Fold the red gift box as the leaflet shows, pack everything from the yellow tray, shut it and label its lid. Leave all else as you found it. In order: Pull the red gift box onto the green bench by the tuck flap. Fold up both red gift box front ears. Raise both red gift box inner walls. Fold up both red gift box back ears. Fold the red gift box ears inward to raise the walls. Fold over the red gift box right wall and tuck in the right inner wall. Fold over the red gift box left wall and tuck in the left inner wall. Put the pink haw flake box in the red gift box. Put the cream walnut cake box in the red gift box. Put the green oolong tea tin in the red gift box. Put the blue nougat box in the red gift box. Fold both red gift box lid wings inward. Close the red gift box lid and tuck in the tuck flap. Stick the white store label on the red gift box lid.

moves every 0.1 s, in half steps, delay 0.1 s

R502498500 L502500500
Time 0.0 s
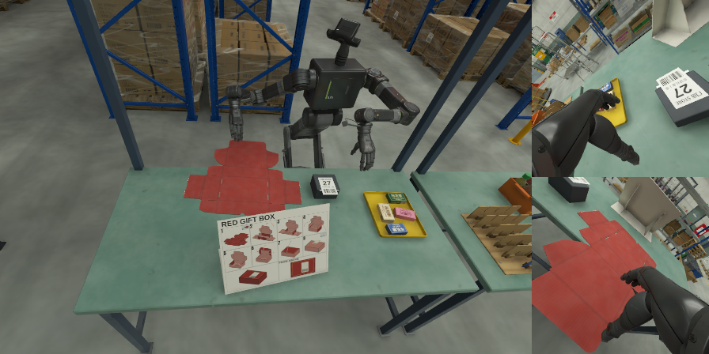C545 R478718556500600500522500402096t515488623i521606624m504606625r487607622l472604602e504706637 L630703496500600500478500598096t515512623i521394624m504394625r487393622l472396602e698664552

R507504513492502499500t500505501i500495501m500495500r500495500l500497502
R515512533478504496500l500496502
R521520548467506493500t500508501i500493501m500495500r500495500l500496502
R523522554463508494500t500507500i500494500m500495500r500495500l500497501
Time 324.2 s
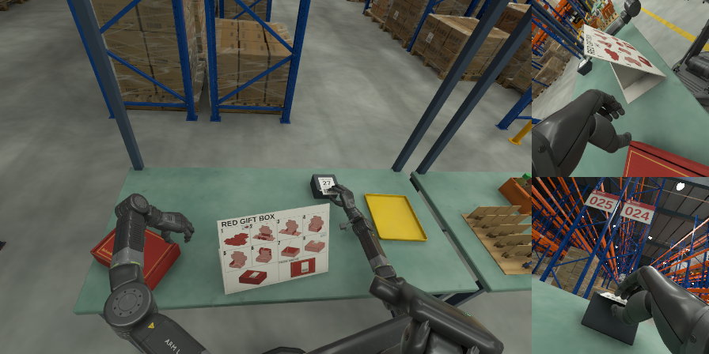C545 R597729462451545575496413550016t515531624i521561626m504563625r488562622l472565610e630718339 L438707375500600501404500473036t515479624i521428625m504428625r488427622l472425609e438655300

Ri500494500m500495500r500494500l500494500
Rt500504500i500493499m500495500r500499499l500494500
Rt500504500i500494499m500495500r500500499l500494500
Rt500504500m500499500l500494499
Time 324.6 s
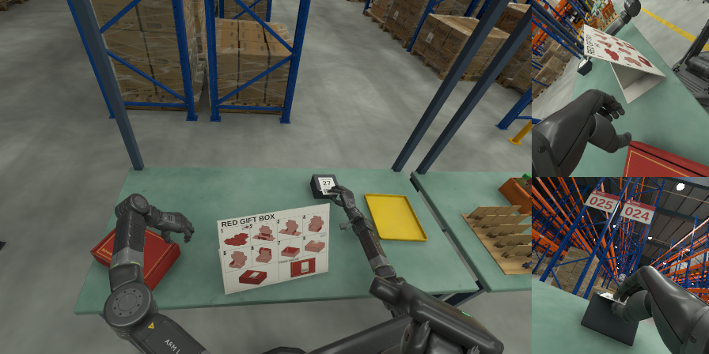C545 R597728462451545575496413550005t515536624i521553625m504557626r488559622l472558610e631718339 L438707375500600501404500473036t515479624i521428625m504428625r488427622l472425609e438655300

Rt500505500m500500499
Rt500506500i500501500m500500499
Rt500506498i500497499m500496499r500499500
Rt500508497i500494498m500494499
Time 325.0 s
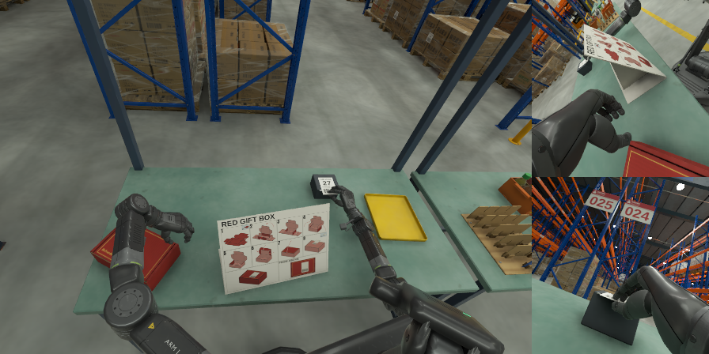C545 R598728462451545575496413550003t515538625i521553626m504558626r488560622l472553609e631718339 L438707375500600501404500473036t515479624i521428625m504428625r488427622l472425609e438655300

Rt500509496i499491497m500492498r500498499
Rt500510497
Rt501511496i499492497
Rt501512496
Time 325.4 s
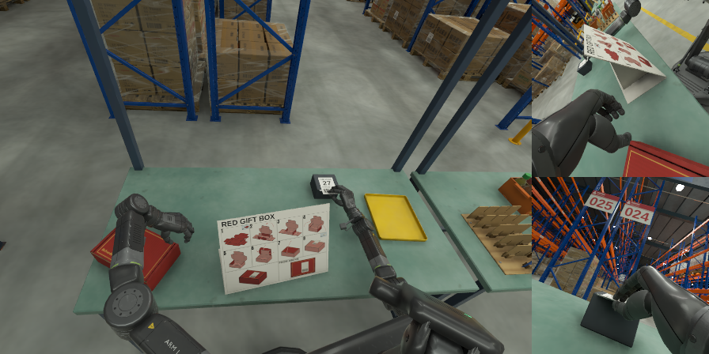C545 R597728462451545575496413549000t515539624i521551625m503556626r488558621l472553609e631718339 L438707375500600501404500473036t515479624i521428625m504428625r488427622l472425609e438655300

Rt501513495i500491497m501493497
R503480492498502500500t501514495i499490496
R505438473t501515495
R504400457498502502500t502515494i499489495
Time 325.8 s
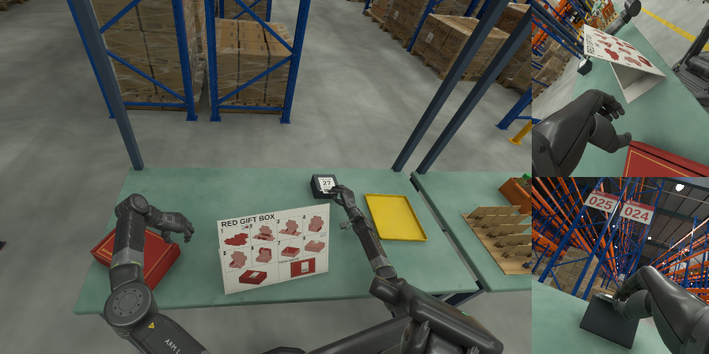C545 R597725461452545575496413550000t515541624i521551625m504554625r488558621l472553609e631718339 L438707375500600501404500473036t515479624i521428625m504428625r488427622l472425609e438655300

R501384450498500504500t501512496
R493386448498500504500t502513495i499488495
R483390447498500504500
R467396447498500504500
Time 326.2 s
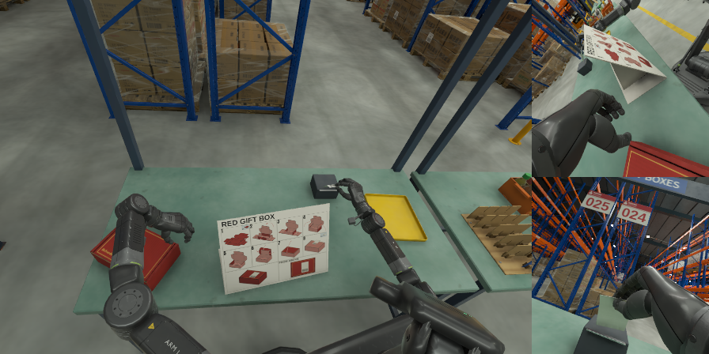C545 R597703451452545575499414551000t515541624i521551625m504554625r488558621l472553609e650714333 L438707375500600501404500473036t515479624i521428625m504428625r488427622l472425609e438655300

R455404446498500504500
R442410443
R434418440498500502500
R426424441498502502500e501470530
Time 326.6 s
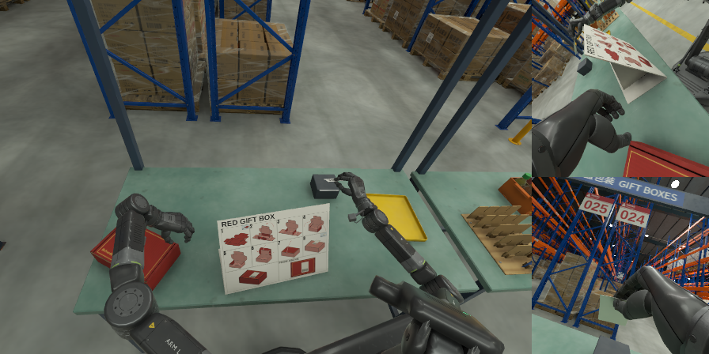C545 R587684440451545575501415552000t515541624i520551625m504553625r488558621l472553609e661703335 L438707375500600501404500473036t515479624i521428625m504428625r488427622l472425609e438655300

R424426443498502504500e486478538
R422426443
R422428441498500502500
R422426441498500502500
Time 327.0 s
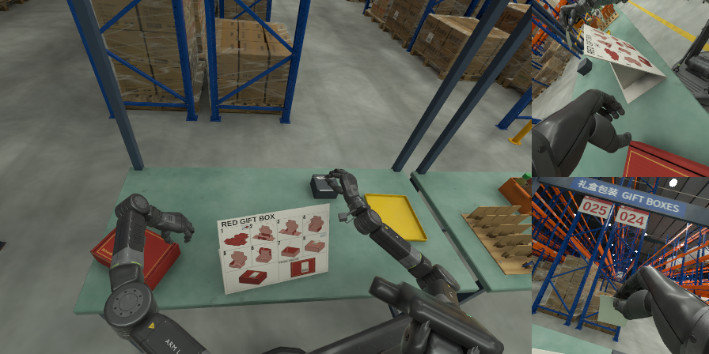C545 R572670429451545575503415553000t515541624i520551625m504553625r488558621l472553609e659699342 L438707375500600501404500473036t515479624i521428625m504428625r488427622l472425609e438655300

R422426441498500504500
R422428441e419492554
R422428441498502502500t502511496i500489496m500497499e411486557
R422426443498502502500t501509497i500490496e401480556
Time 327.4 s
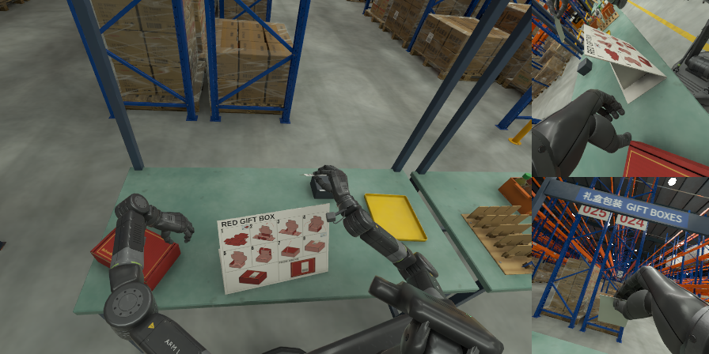C545 R555655417450545574505416554000t515541624i520551625m504553625r488558621l472553609e646698352 L438707375500600501404500473036t515479624i521428625m504428625r488427622l472425609e438655300

R422426441498502504500t501511496i499489496e391474553
R441444454t501510497i498491496
R471470475t501509497
Rm500498499
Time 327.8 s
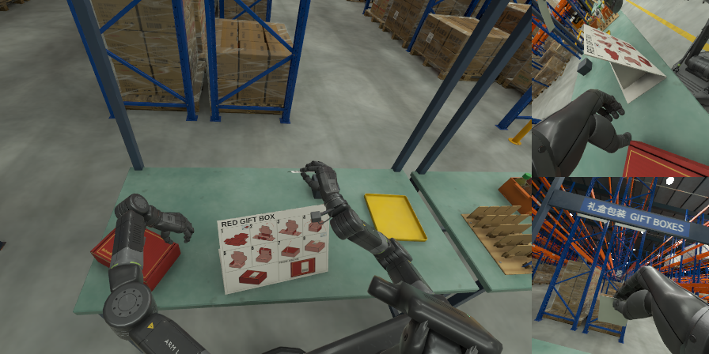C545 R541643407450545574507417555000t515541624i520550625m504553625r488558621l472553609e625694362 L437707375500600501404500473036t515479624i521428625m504428625r488427622l472425609e438655300

hold
hold
hold
hold
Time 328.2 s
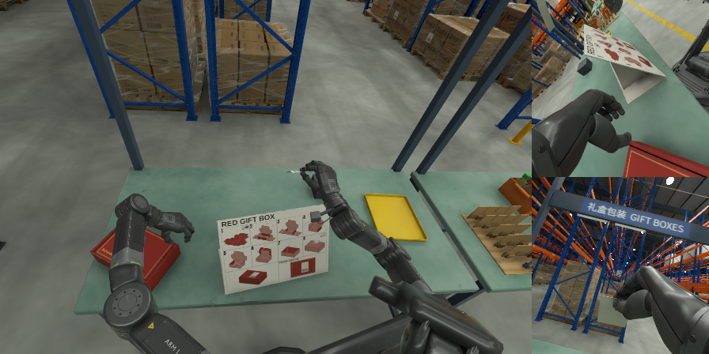C545 R541642407450545574507417555000t515541624i520551625m503554626r488558621l472553609e624693362 L438707375500600501404500473036t515479624i521428625m504428625r488427622l472425609e438655300

hold
R504500500
hold
hold
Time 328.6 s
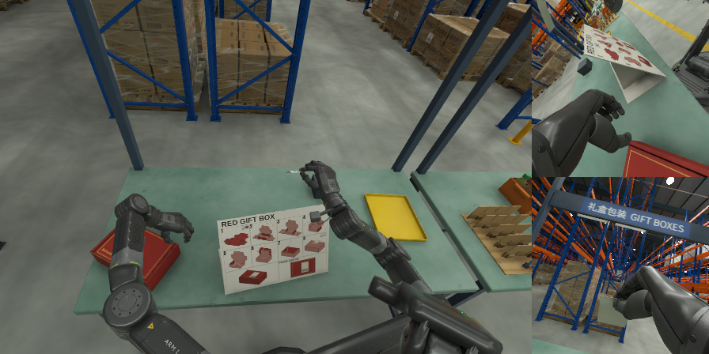C545 R541643407450545574507417555000t515541624i520551625m503554626r488558621l472553609e624693362 L437707375500600501404500473036t515479624i521428625m504428625r488427622l472425609e438655300

hold
hold
B500501499
B500505498
B499510496
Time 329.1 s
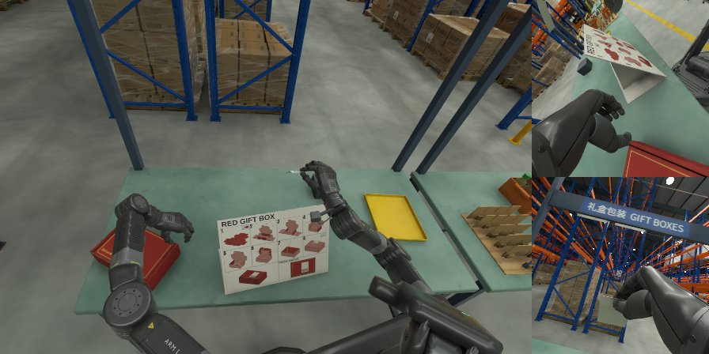C545 R542643407450545574507417555000t515541624i520551625m503554626r488558621l472553609e624693362 L438707375500600501404500473036t515479624i521428625m504428625r488427622l472425609e438655300

B498516494
B498521491
B498526489
B498531487
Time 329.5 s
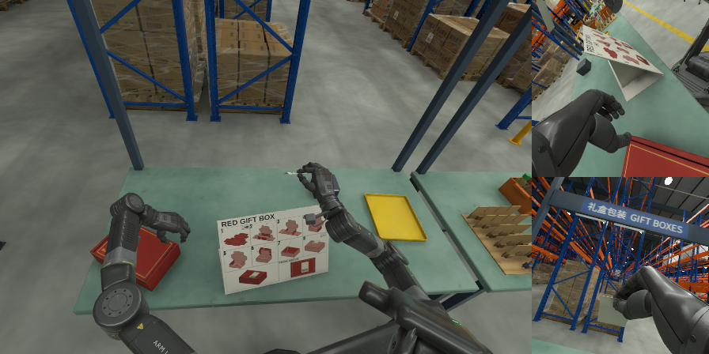C545 R538643404452545575509417555000t515541624i520551625m503554626r488558621l472553609e620693358 L433707375500600501403500476036t515479624i521428625m504428625r488427622l472425609e432655299

B498535486
B497540483
B497544481
B497547480
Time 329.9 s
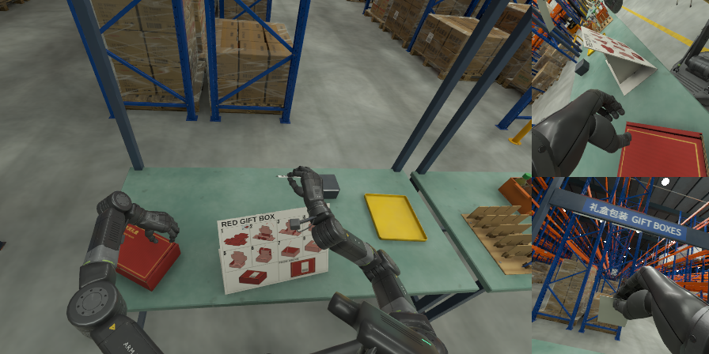C545 R529643399456545578511417555000t515541624i520551625m503554626r488558621l472553609e610693350 L423707375500600501402500480036t515479624i521428625m504428625r488427622l472425609e420655300

B497551479
B496555477
B496557476
B496560475
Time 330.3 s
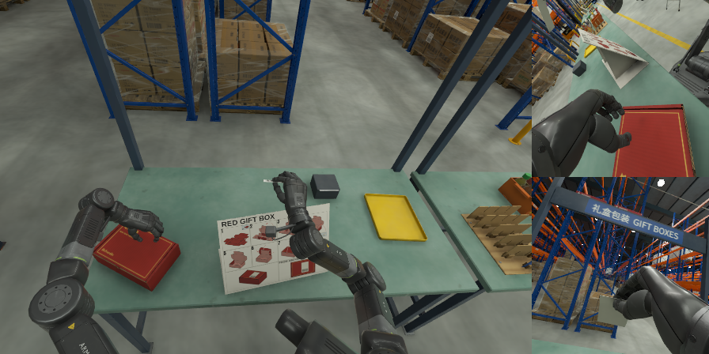C545 R516643392461545580515417554000t515541624i520551625m503554626r488558621l472553609e594693338 L409707375500600501401500487036t515479624i521428625m504428625r488427622l472425609e401655300

B496562474
B496564473
B496565473
B496566472
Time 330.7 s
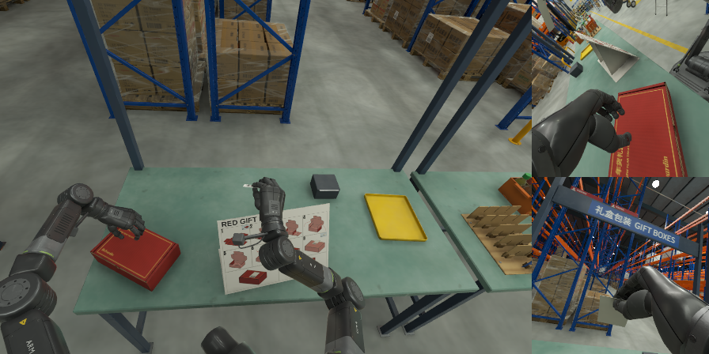C545 R500643385468545583519417552000t515541624i520551625m503554626r488558621l472553609e574693325 L392707377500600501400500495036t515479624i521428625m504428625r488427622l472425609e379655303

B496565473
B496566473
B497566472
B497565472
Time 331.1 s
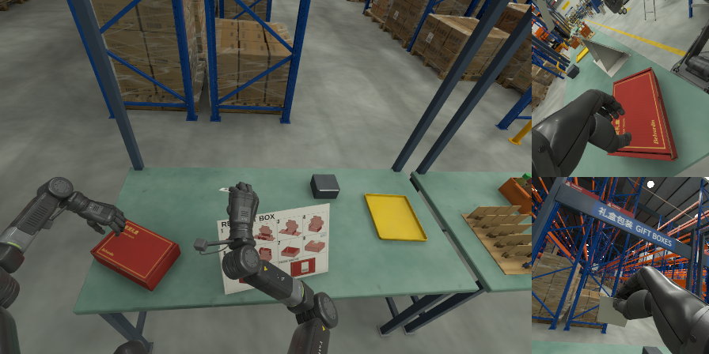C545 R483643379475545586524417550000t515541624i520551625m503554626r488558621l472553609e551693313 L374707380500600501400500503036t515479624i521428625m504428625r488427622l472425609e355655308

B496563474
B496562474
B496559475
B496557476
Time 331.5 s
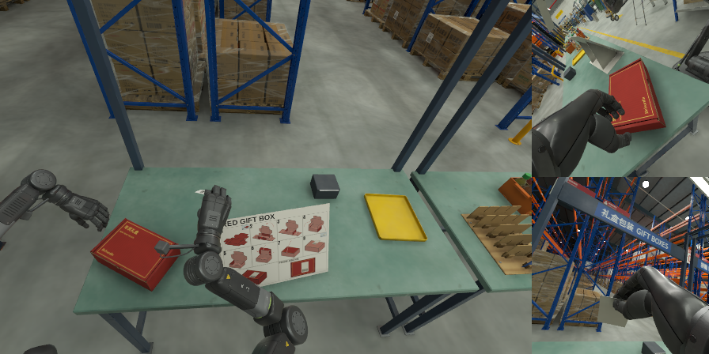C545 R466643375482545588528417548000t515541624i520551625m503554626r488558621l472553609e529693304 L358707385500600501401500512036t515479624i521428625m504428625r488427622l472425609e332655315

B496554478
B497550479
B497547480
B497543482
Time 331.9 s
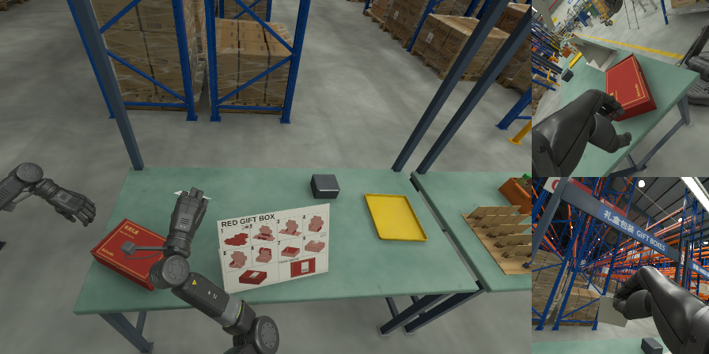C545 R452643373488545589531417546000t515541624i520551625m503554626r488558621l472553609e509693297 L344707390500600501402500518036t515479624i521428625m504428625r488427622l472425609e314655322

B497539484
B498534485
R504498496 B498530487
B498525490
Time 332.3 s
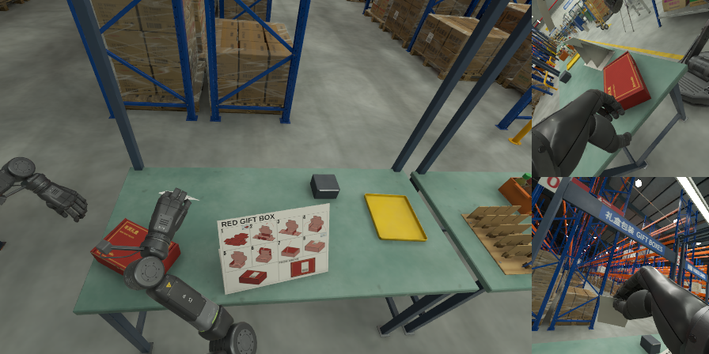C545 R441643372493545589533417545000t515541624i520551625m503554626r488558621l472553609e494693293 L335707395500600501403500523036t515479624i521428625m504428625r488427622l472425609e300655328

B498520492
B499514494
B499510496
hold
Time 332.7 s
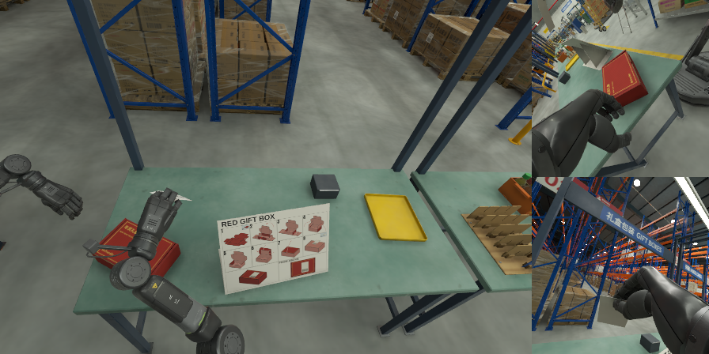C545 R436643371495545589534417544000t515541624i520551625m503554626r488558621l472553609e486693291 L331707397500600501403500525036t515479624i521428625m504428625r488427622l472425609e293655331

hold
hold
hold
hold
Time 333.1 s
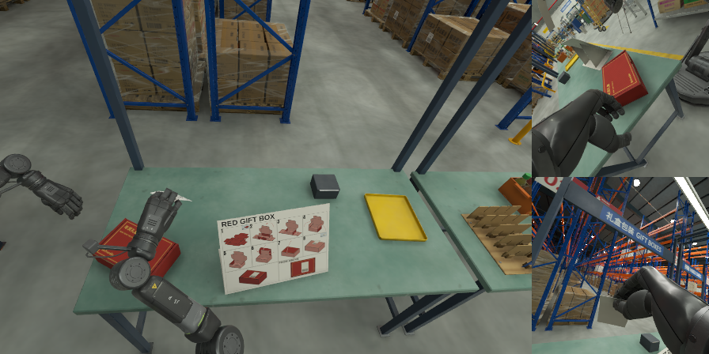C545 R437643371495545589534417544000t515541624i520551625m503554626r488558621l472553609e485693291 L331707397500600501403500526036t515479624i521428625m504428625r488427622l472425609e293655332

hold
Rt501508497i500490496
hold
hold
